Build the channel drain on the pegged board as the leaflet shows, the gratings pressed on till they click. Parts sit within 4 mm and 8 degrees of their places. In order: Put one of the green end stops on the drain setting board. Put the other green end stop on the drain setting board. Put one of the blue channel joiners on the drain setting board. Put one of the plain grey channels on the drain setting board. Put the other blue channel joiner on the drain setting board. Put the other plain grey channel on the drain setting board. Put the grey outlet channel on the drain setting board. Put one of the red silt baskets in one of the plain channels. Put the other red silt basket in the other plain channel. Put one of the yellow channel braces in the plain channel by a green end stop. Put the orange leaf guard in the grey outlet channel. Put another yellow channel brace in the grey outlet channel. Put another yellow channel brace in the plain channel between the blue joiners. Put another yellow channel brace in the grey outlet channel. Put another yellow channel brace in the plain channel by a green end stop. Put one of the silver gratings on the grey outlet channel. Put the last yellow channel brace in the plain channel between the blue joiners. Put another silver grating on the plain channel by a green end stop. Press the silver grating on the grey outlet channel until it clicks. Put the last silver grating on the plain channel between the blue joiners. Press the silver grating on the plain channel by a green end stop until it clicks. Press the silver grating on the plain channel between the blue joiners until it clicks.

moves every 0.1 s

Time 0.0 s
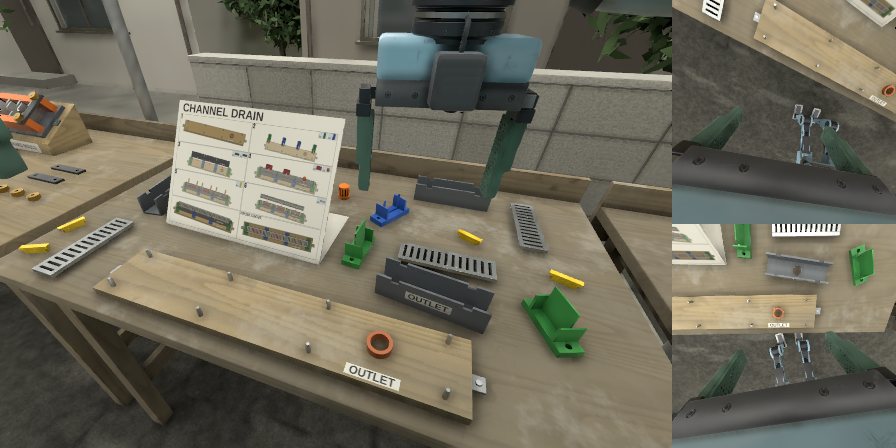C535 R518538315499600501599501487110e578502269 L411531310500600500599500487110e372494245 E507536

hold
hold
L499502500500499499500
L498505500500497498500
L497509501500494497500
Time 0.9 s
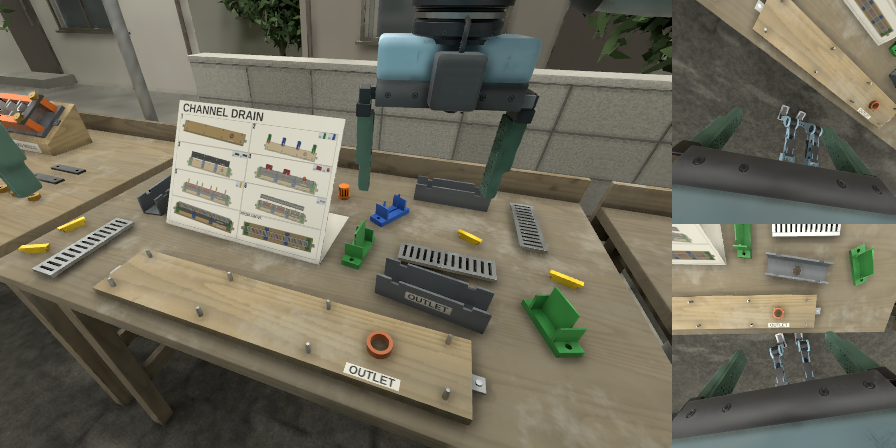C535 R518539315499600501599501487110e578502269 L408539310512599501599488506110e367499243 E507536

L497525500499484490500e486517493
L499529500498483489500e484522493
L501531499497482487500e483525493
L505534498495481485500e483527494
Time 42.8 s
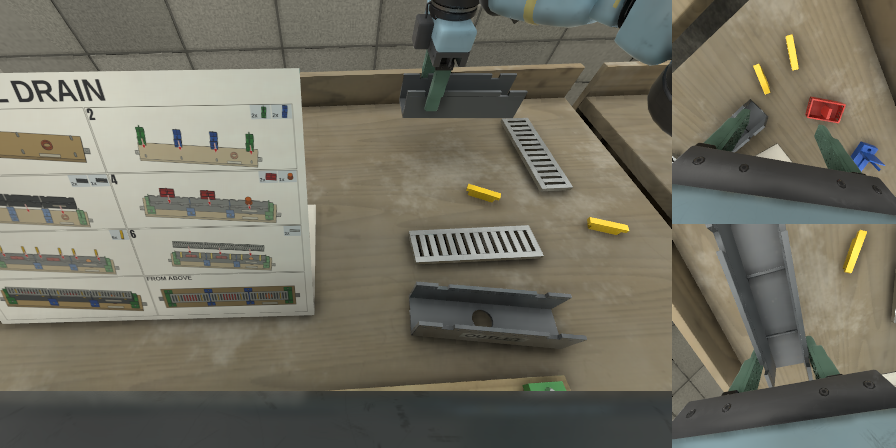C556 R537579368500600501499501400056e567526296 L362580341495600504570500571091e363535263 E500556

B484527466
B482529462
B481532460
B480534457
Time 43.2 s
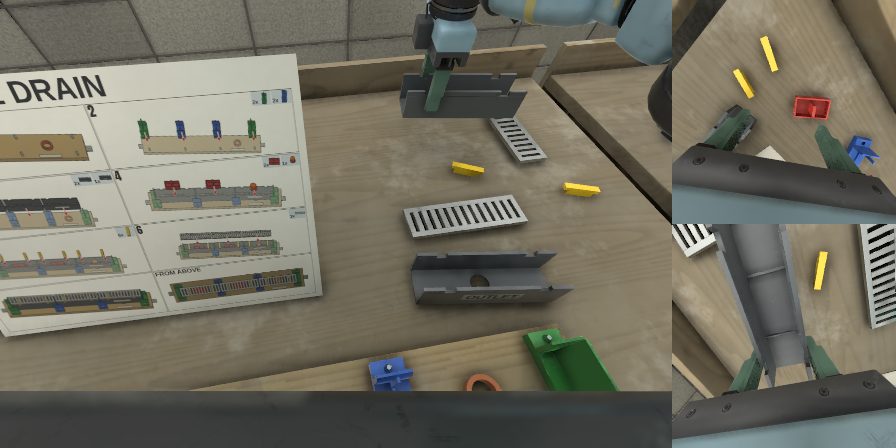C556 R537579368500600501499501400056e567526296 L362580341495600504570500571091e363535263 E500556

B479536454
B479538453
B478538452
B478539451
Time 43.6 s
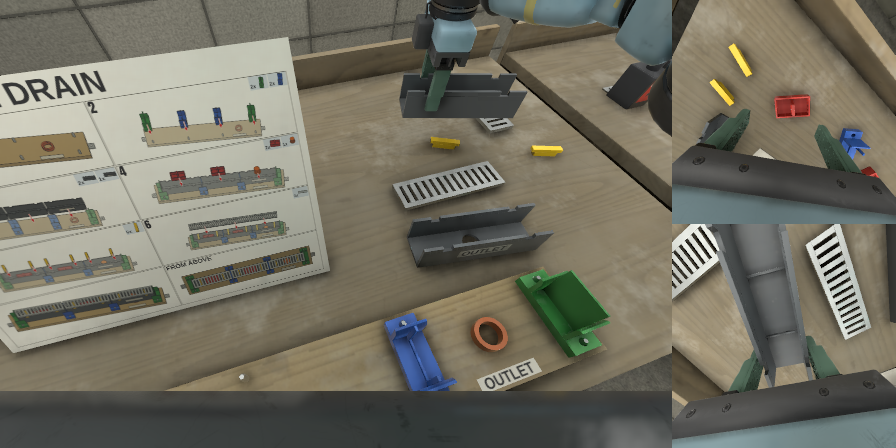C556 R537579368500600501499501400056e567526296 L362580341496600504570500571091e363535263 E500556

B478539451
B478539451
B478537452
B479536454
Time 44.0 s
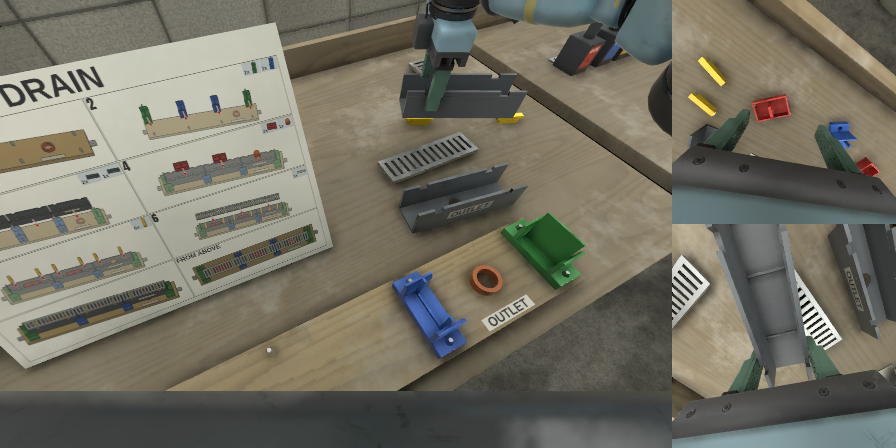C556 R537579368500600501499501400056e567526296 L362580341496600504570500571091e364535263 E500556

B479536455
B480534458
B482532460
B483528464
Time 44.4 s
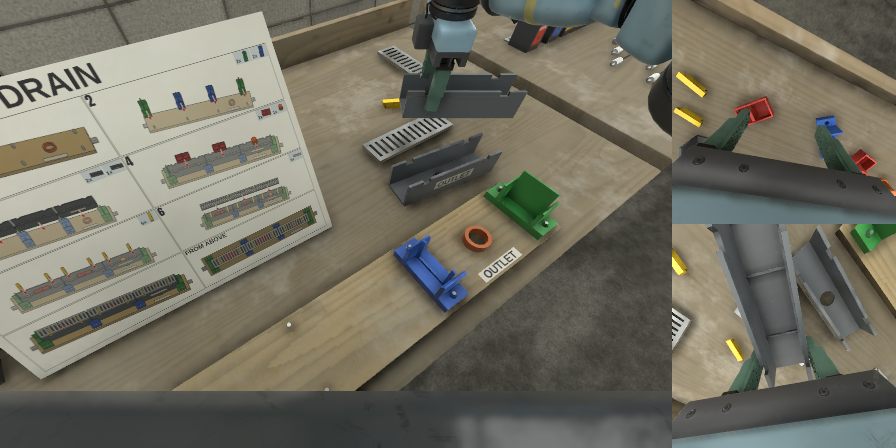C556 R537579368500600501499501400056e567526297 L362580342496600504570500571091e364535263 E500556

B484526466
B486523470
B489520475
B491516480
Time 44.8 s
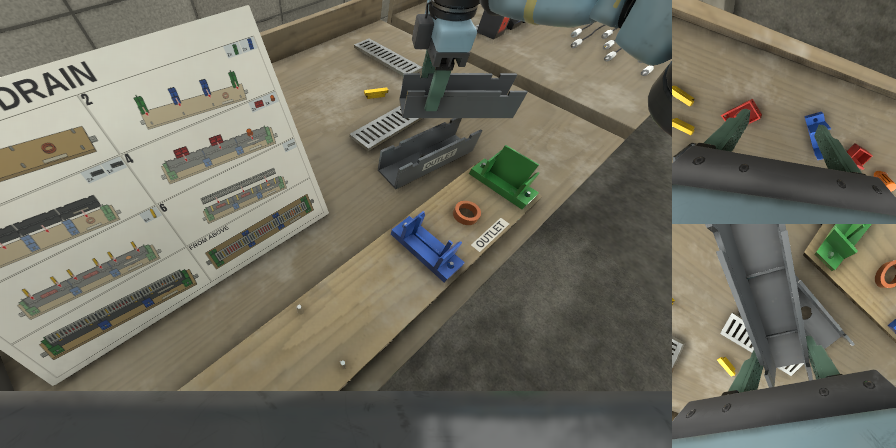C556 R537579368500600501499501400056e567526297 L362580342496600504570500571091e364535263 E500556

B493512485
B494508489
B497504494
hold
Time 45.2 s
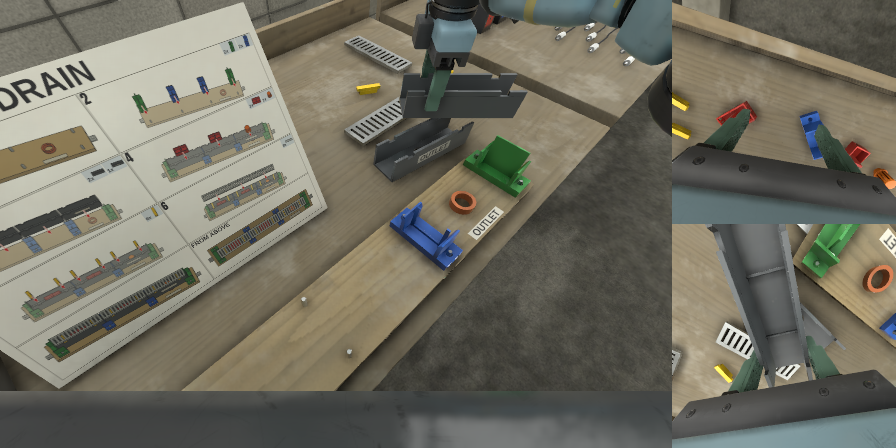C556 R537579368500600501499501400056e567526297 L362580342496600504570500571091e364535263 E500556

hold
L504499502501505501500
L508497502502510501500
L511496503502514502500
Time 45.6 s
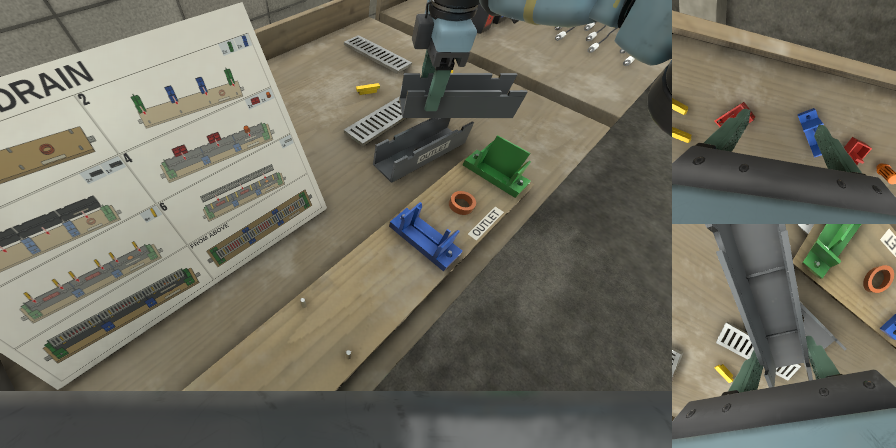C556 R537579368500600501499500400056e567526296 L364579342495600506575500566091e363535263 E500556

L514496504502517502500
L516498505503518502500
L515501505503518502500
L515504505503518501500
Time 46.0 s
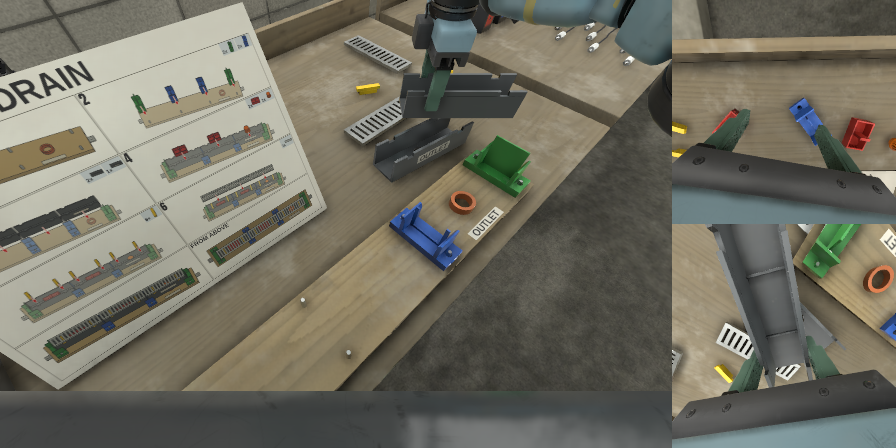C556 R537579367500600500499500400056e567526296 L370578344494599511588500547091e363535262 E500556

L515505505503518501500
L515506505504518501500
L515507504504518500500
L514507504504518500500e498502497
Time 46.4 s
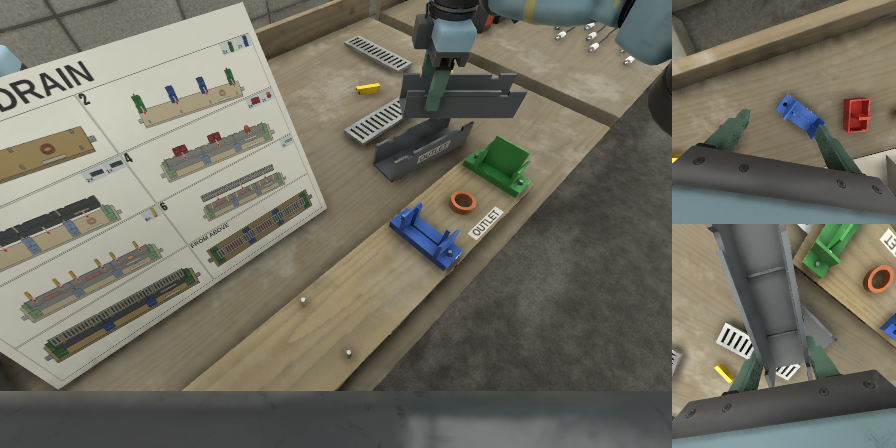C556 R537579368500600501499501400056e567526296 L377581346497598518599500517091e362537261 E500556

L514507504504518500503e498500497
L515507504503518500500
L515506504503517500500
L513505504503515499500
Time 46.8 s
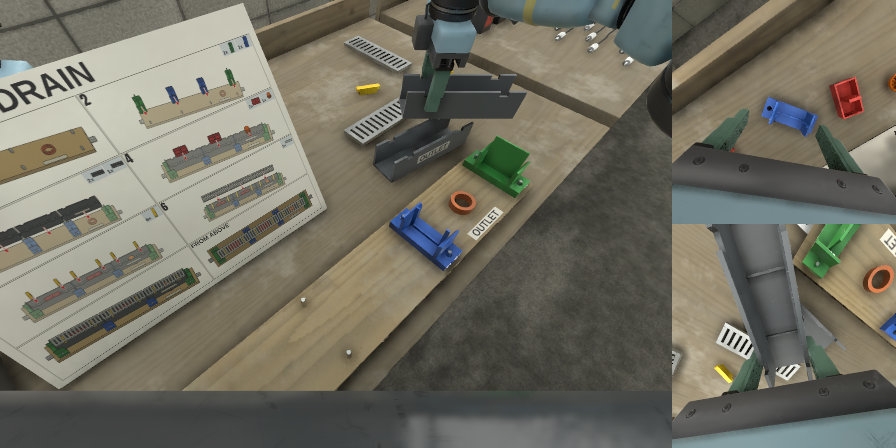C556 R537579368500600501499501400056e567526296 L384584348502597524599500490094e362538261 E500556

L510505503502512499500
hold
L502500500501502500500
hold
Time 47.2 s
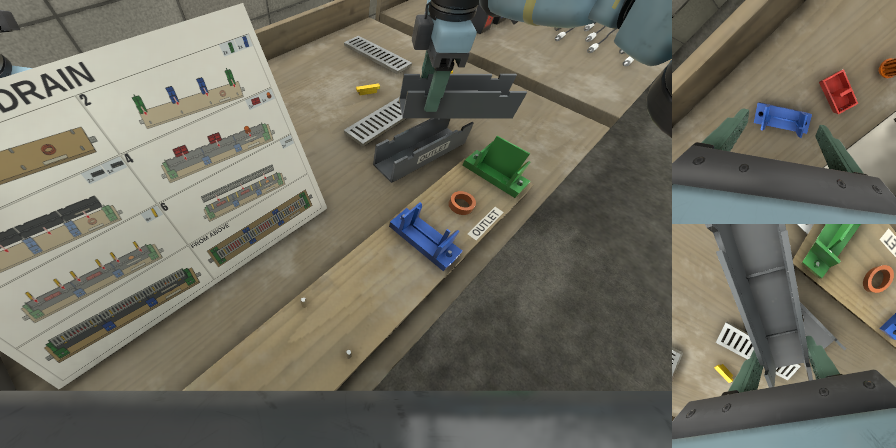C556 R537579368500600501499501400056e567526296 L386585349506597525598500479094e362539261 E500556

hold
hold
L501513500
L501525499
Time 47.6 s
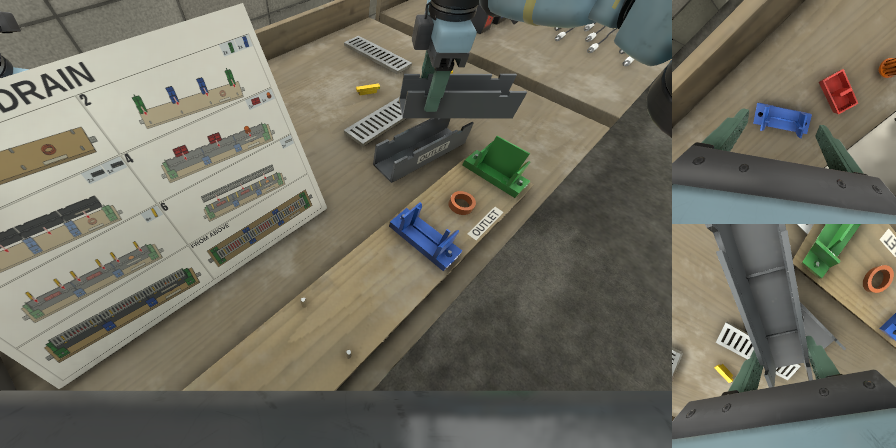C556 R537579368500600501499501400056e567526297 L387587349506596526598500479094e362540261 E500556

L501529498499500500500
L501525499499500500470
L501516500
L501507500
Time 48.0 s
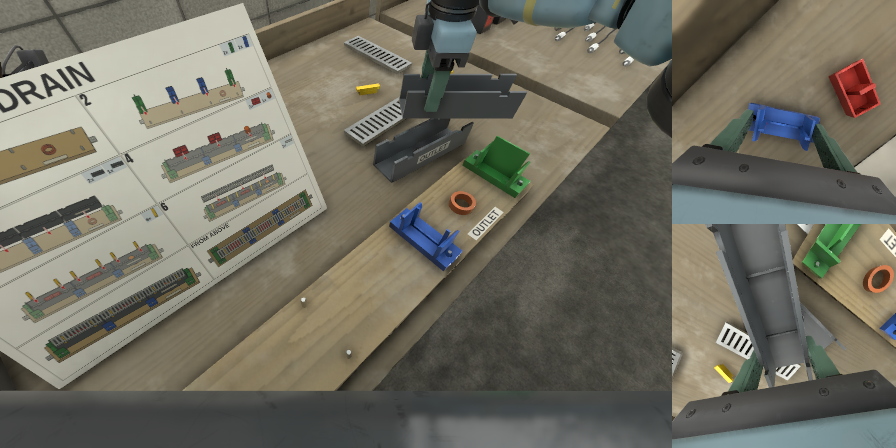C556 R537579368500600501499501400056e567526296 L387598348506597525598500479075e362543261 E500556

hold
hold
hold
R504495491 L501488499500501500492
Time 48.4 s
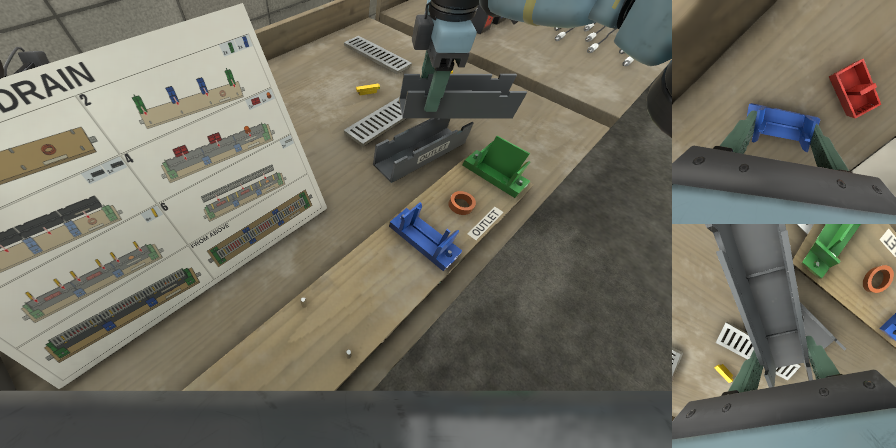C556 R537579368500600501499501400056e567526296 L387598348506597525598500479069e362544261 E500556

R508490480 L502473499500503500500e499488499
R513485470 L504458499500506500500
R516484463 L505452498500509500500
R517485461 L507450498500510500500
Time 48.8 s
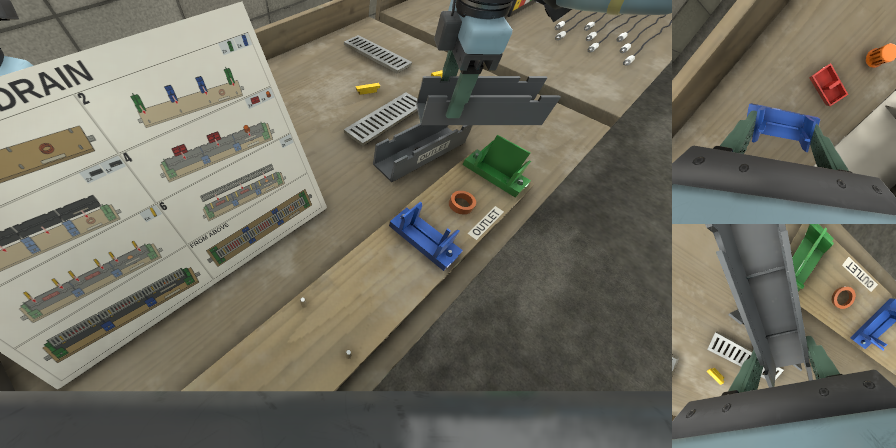C556 R542573353500600501499501400056e584519291 L389579347509597524595500468069e362538261 E500556

R516490461 L510455498500509500500
R513497466 L515477496500508500500
R510503474 L519501495500506500500
R506504486 L512508497500503500500
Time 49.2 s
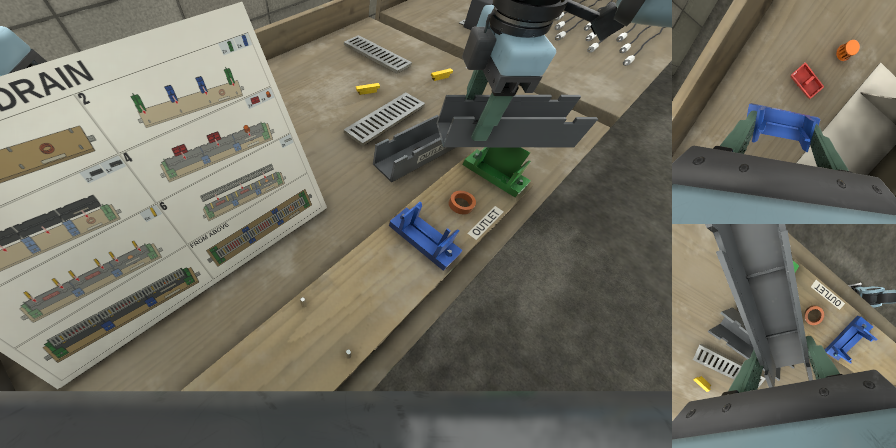C556 R547572340499600501499501400056e599517284 L396572346511597523591500458069e363535263 E500556

hold
L500500500500500499500
hold
R500499500
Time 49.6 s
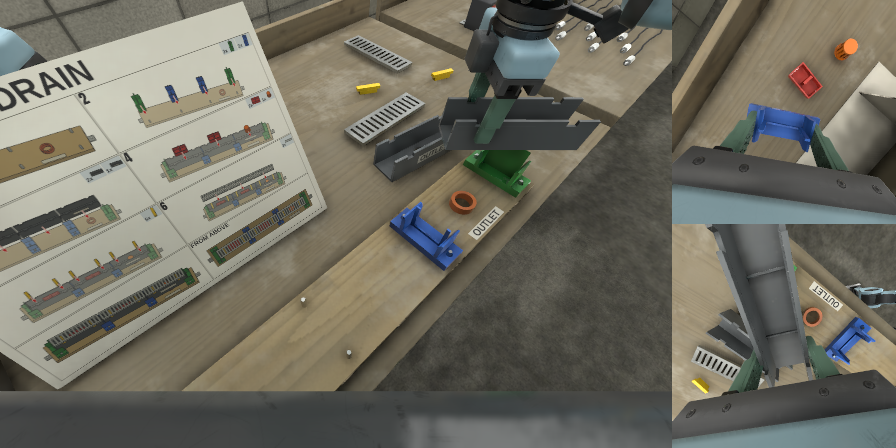C556 R548573340500600501499501400056e600517283 L396572346512597523591499458069e363535263 E500556

B498499509
B496498524
B493496541
B491494554
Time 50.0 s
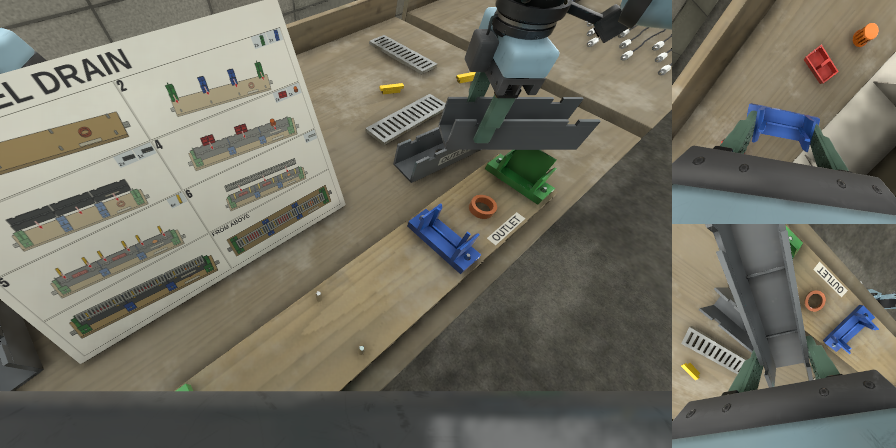C556 R548572340499600500499500400056e601517281 L396572346512597523591499458069e364535266 E500556

B489493562
B489493566
B489493563
B491494556
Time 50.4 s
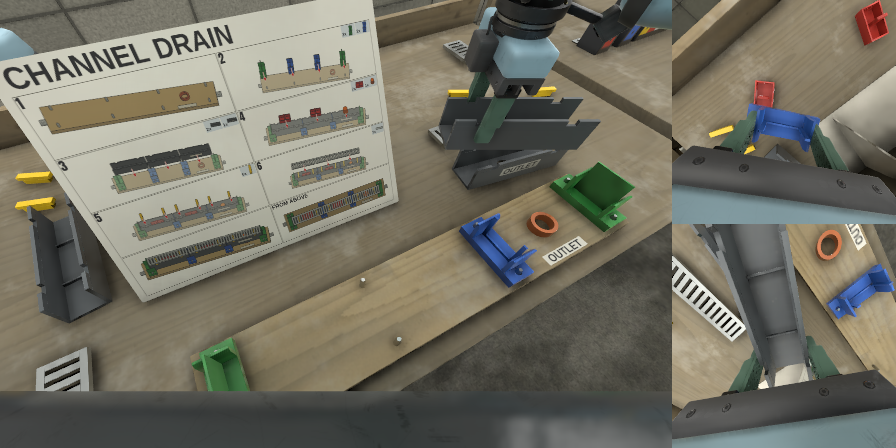C556 R548572340500600500499500400056e601517281 L396572346512597523591499458069e364535266 E500556

B493495545
B495497530
B498499513
hold
